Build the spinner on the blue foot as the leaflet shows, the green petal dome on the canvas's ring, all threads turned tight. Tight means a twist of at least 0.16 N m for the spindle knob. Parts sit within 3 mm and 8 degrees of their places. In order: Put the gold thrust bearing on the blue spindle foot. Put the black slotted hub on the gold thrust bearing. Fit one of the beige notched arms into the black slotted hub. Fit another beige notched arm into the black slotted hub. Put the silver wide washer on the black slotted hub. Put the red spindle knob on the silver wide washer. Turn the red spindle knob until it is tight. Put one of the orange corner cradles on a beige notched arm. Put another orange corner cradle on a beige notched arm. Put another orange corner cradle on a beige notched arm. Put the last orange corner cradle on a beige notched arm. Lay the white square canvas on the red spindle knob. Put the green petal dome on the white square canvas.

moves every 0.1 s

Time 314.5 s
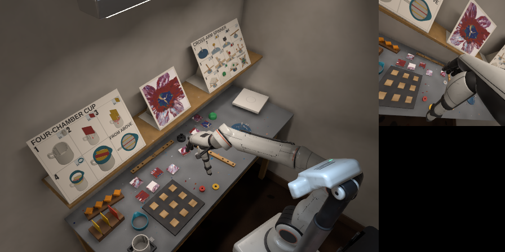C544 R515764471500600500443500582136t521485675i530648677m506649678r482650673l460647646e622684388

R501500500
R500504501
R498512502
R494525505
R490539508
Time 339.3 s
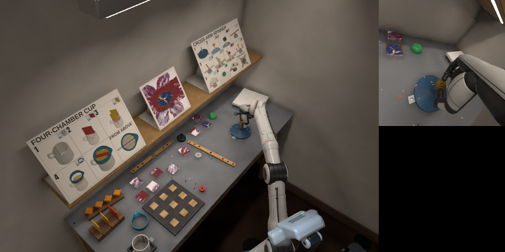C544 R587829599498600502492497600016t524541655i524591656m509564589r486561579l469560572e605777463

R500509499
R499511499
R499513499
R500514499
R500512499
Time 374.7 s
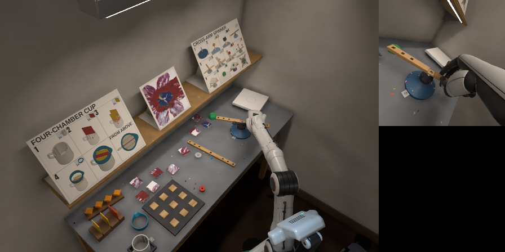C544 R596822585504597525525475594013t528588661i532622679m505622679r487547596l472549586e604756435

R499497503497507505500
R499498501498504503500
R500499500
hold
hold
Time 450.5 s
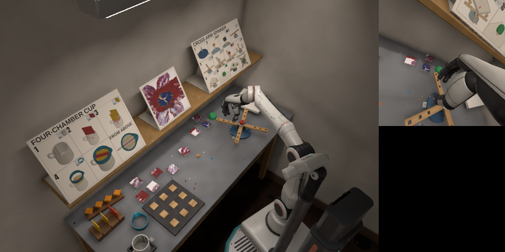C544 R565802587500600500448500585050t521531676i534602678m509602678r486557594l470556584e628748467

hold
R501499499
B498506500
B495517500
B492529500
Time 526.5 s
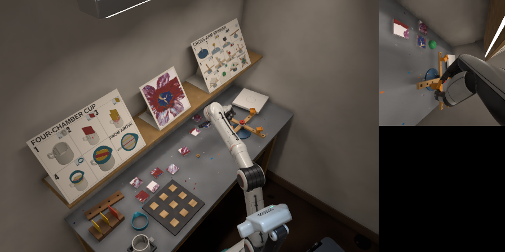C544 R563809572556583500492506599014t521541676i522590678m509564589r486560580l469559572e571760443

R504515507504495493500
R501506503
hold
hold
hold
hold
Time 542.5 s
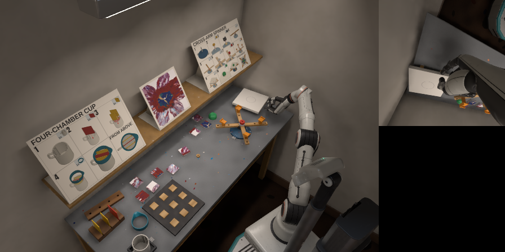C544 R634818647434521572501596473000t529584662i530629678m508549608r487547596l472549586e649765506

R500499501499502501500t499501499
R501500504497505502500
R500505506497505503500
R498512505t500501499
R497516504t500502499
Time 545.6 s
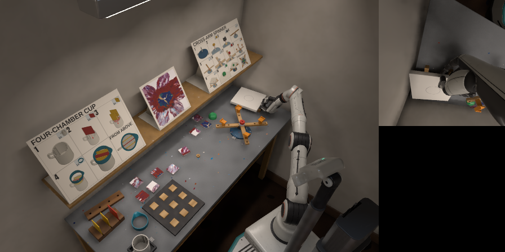C544 R627828660438523575497595469000t529589657i530629678m508549608r487547596l472549586e647783518

R496504505
Ri502505500
Rt500502498i501504500
Ri500504500
hold
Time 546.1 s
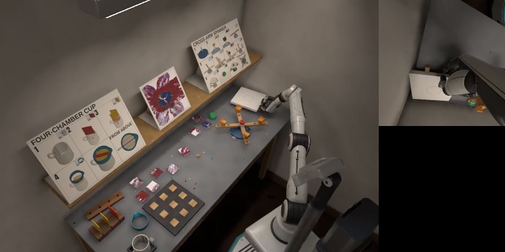C544 R626828661438523575497595468000t530590655i530628678m508549608r487547596l472549586e647785519

R498502502i499506499
R496502504t500501499i500508499
R495502505i500509498
R494502507i501509498
R494503507i502509498
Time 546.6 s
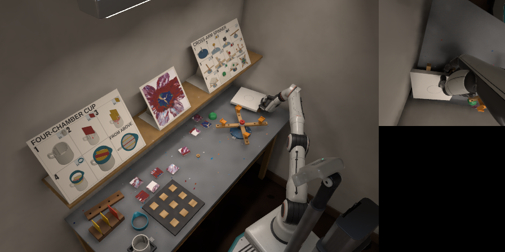C544 R625828663438523575497595468000t530591655i529629678m508549608r487547596l472549586e647789521

R494503507i503508499
R494504506i504507499
R496504506i503505500
R497504504i502504500
Ri501503500
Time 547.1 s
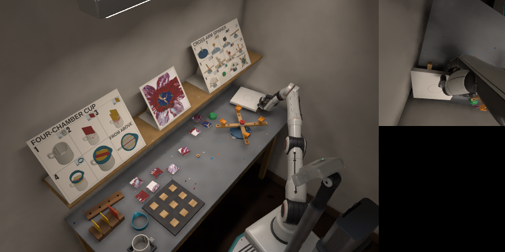C544 R624828665438523575497595468000t530591655i531628678m508549608r487547596l472549586e646796523

Ri500506500
Ri498508499
Ri497510498
Ri497509498
Rt499497502i498508498
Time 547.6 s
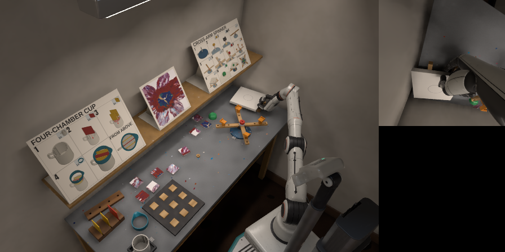C544 R624829665438523575497595469000t530591655i528628678m508549608r487547596l472549586e646796523

Ri500509498
Ri502509499
Ri504510499
Ri505510499
R499503501i505510499
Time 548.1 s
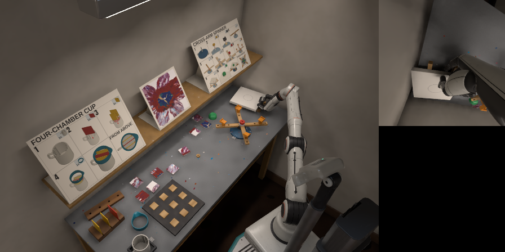C544 R623828665438523575497595469000t529588656i530629678m508549608r487547596l472549586e646795523

hold
Ri502509499
Ri500509498
Ri498508498
Ri497508498
Ri497508498
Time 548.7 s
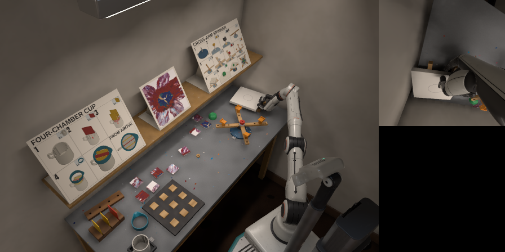C544 R623828665438522575497595469000t529588656i529629678m508549608r487547596l472549586e646796523

Ri498509499
Rt499496503i500509499
Rt496486509i501508499
Ri503509499
Ri505509499
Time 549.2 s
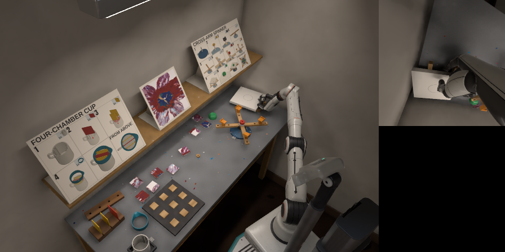C544 R624828665438522575497595469000t526577664i529629678m508549608r487547596l472549586e646796523

Rt499496502i506509499
hold
Rt500499501
Rt499497503i501509498
Rt498495505i499509498
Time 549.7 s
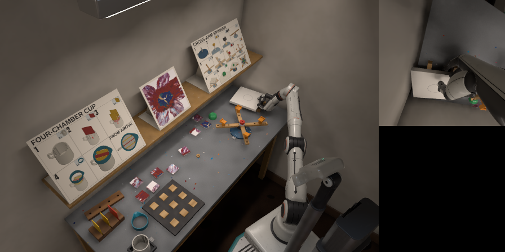C544 R623828665438522575496595469000t525571668i532629678m508549608r487547596l472549586e646796523

Rt498494505i497509498
Rt498495504i496509498
Rt499496503i496509499
Ri498508499
Ri500496500
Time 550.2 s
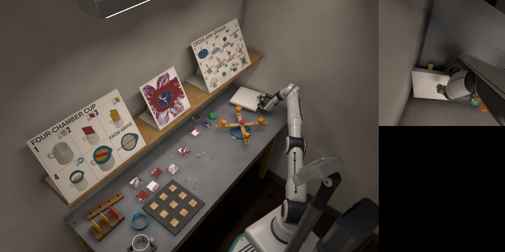C544 R624828665438522575497595469004t523563674i527629678m508549608r487547596l472549586e646796523

Ri502489501
hold
Ri502493500
Ri501495500
Ri501494500
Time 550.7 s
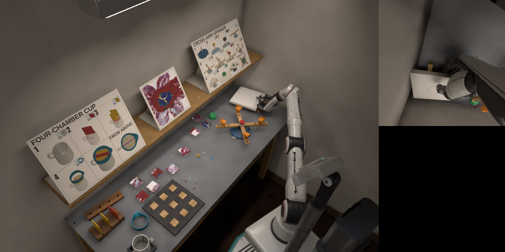C544 R623830666437522575496595469000t523563674i530617679m508550608r487547596l472549586e646796523

Ri501494500
Ri501493500
Ri500494499
Ri500494499
Ri500494499
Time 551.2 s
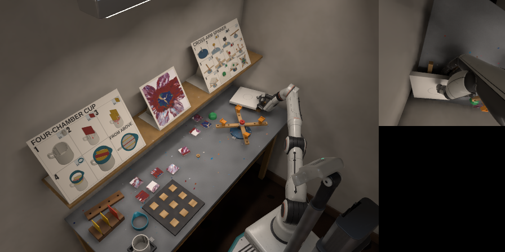C544 R623829666437522575496595469000t523563674i531609678m508550608r487547596l472549586e646796523

Ri501494500
Ri501494500
Ri500494499
Ri500494499
Ri500494499
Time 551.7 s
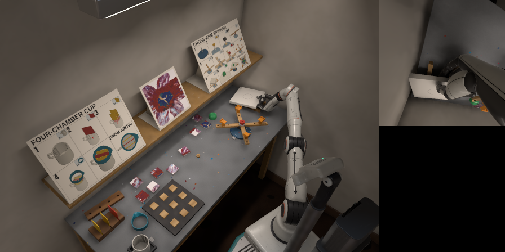C544 R623829666437522575496595469000t523563674i532601677m508549608r487547596l472549586e646796523

R499499499i500494499
Ri500494499
Rt499502499i500493498
Rt499504498i500493498
Rt499505497i500492498
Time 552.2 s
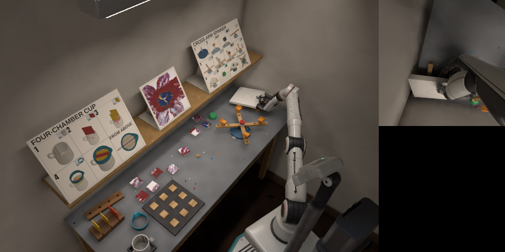C544 R623829666437522575496595469000t523562674i532597676m508549608r487547596l472549586e646797523

R501497498501500501500t499507497i500492498
R501494496502500503500t499508497
R502490494503500505500t500510497i500491498
R502488493504500506500
R502486493505500507500
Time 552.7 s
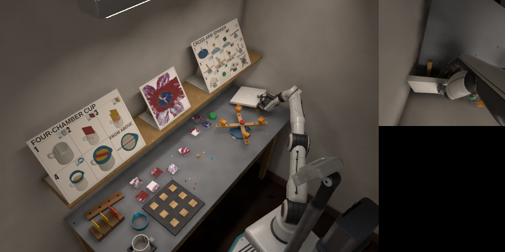C544 R624825664436512576488596474000t521563674i534595676m508550608r487547596l472549586e648787520

R502485492505500507500
R503486492504500507500
R502488494503500506500t503502499
R501492496503500504500t506503499i499491498
R500496497502499502500t508506498
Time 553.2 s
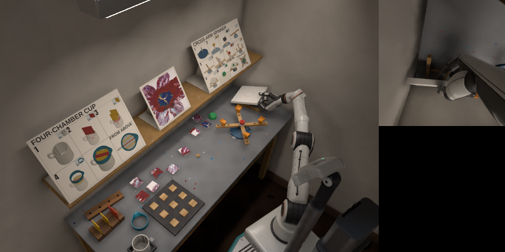C544 R625820662436501577478596480000t522559675i534593676m508549608r487547596l472549586e649778515

Rt509511496i499491498
R500498499500500501500t508516494
Rt506521492i499490497
hold
R499496498
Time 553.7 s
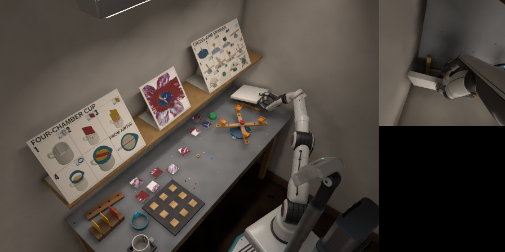C544 R625819662435501576477595480000t526563674i536597676m508549608r487547596l472549586e650779515

R499493496502500501500
R499487494504500502500
R500479492506500504500
R500474490507500505500
R500472489508500505500
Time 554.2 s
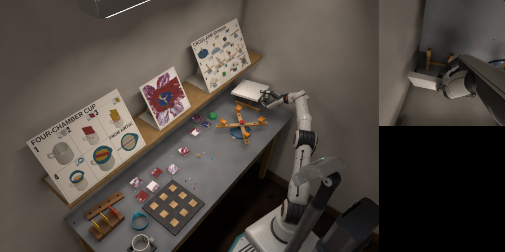C544 R625810658436490576472595489000t526564674i536597676m508549608r487547596l472549586e650771510

R500471489508499505500
R500471489508499505500
R500473488508500505500
R499475488507500505500
R497480485505500504500
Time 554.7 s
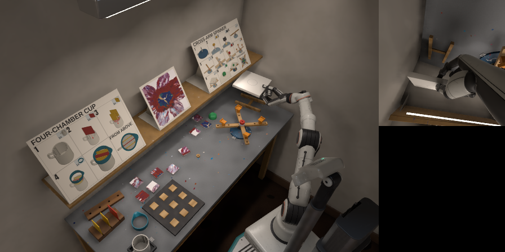C544 R625795653437474574463593501000t526564674i536597676m508549608r487547596l472549586e650762503

R495487480503500502500
R492493472502501501500
R489496464
R487496458501501500500
R486496457500502500500
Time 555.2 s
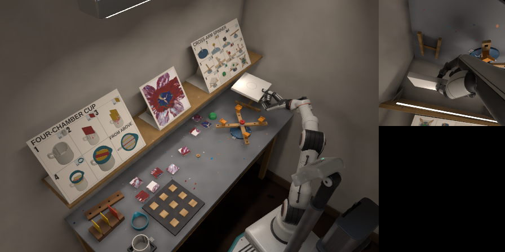C544 R620792635440472575462592505000t526564674i536597676m508549608r487547596l472549586e646749488

R486497457500502500500
R486497457500501500500
R486497456500501500500
R485497456500501500500
R486497457500501500500
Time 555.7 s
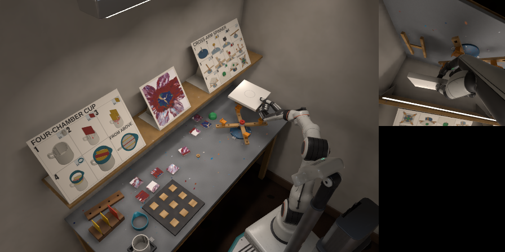C544 R613791611444472578462592506000t526564674i536597676m508549608r487547596l472549586e639737465

R486497458500501500500
R486497457500501500500
R486497457500501500500
R487498460
R488501466500500500500
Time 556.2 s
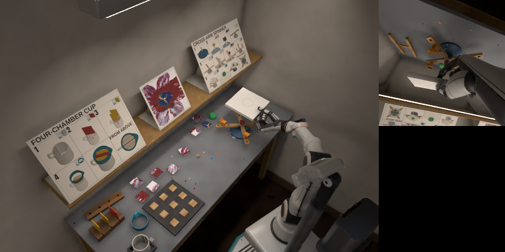C544 R607791588446472580463593507000t526564674i536597676m508549608r487547596l472549586e634733442

R491506474
R494513484501500501500
R496520492
R497524496
R499522498
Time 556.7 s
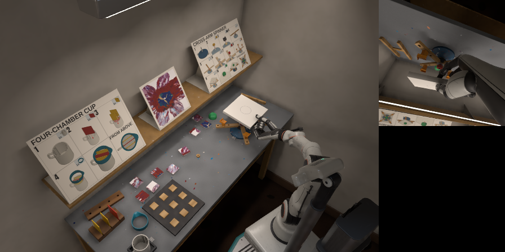C544 R604800582447472580463592508000t526564674i536597676m508549608r487547596l472549586e633733437

R500516499
R500508499500500500500
hold
hold
R500499500
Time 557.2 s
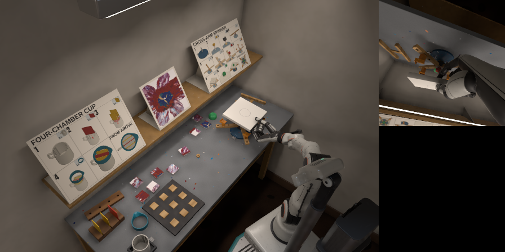C544 R604804582447472580463592508000t526564674i536597676m508549608r487547596l472549586e634733440

hold
hold
hold
R500500500
R500500501
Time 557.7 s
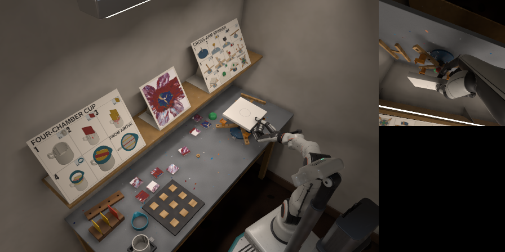C544 R604804582447472580463592508000t526564674i536597676m508549608r487547596l472549586e634733440

hold
hold
hold
R500502499499500500500
R500505499497500499500
R499508500496501499500
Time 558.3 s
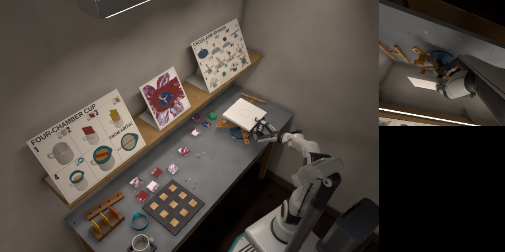C544 R604806582446474580464593505000t526564674i536597676m508549608r487547596l472549586e634733440

R499509500496501499500
R499508500496500499500
R499506500496500499500
R499503500
hold
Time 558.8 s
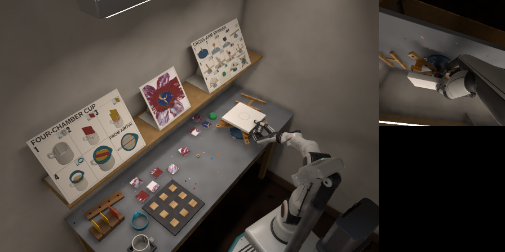C544 R603810582447481582465594499000t526564674i536597676m508549608r487547596l472549586e634733441

hold
R499501500
R498502500500499500500
R498503500
R498503500
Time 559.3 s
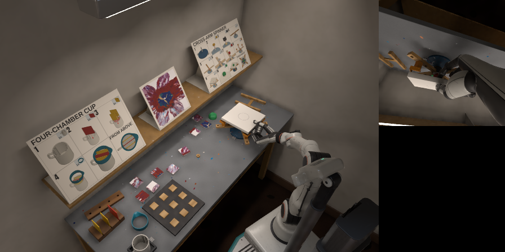C544 R602811583446482582466594498000t526564674i536597676m508549608r487547596l472549586e634733442

R498504500
R499504500
R500504500
R501505499
R501505499
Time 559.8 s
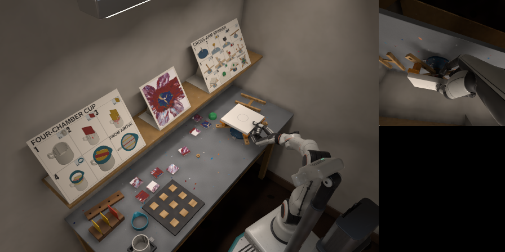C544 R602814583446482582466594498000t526564674i536597676m508549608r487547596l472549586e634733444

R500504500
hold
hold
hold
Rt496489502i501507500
Rt496490501i500506500
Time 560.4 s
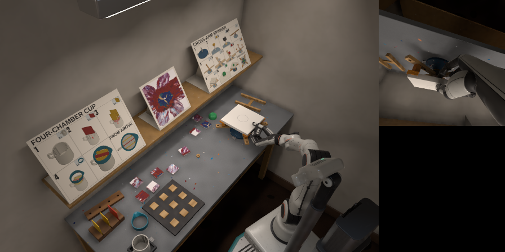C544 R602815583446482582466594498000t526564674i536597676m508549608r487547596l472549586e634733445

Rt496491500i499506499
R500500499500499500500t497488501i499508500
Rt499493501i500509500
Ri498506501
Ri497502501
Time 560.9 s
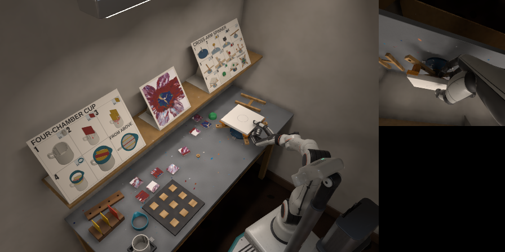C544 R602815583445482582466594498011t521548676i535611676m508549608r487547596l472549586e635733445

Ri496500501
Rt500499500i497500501
hold
hold
R505499497
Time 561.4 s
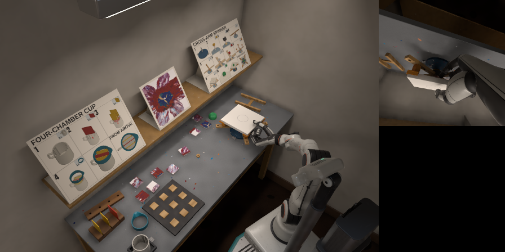C544 R602815583445481582466594498012t521547676i530611678m508549608r487547596l472549586e635733445

R511499494
R515500491
R518500489
R518499488
R517498490
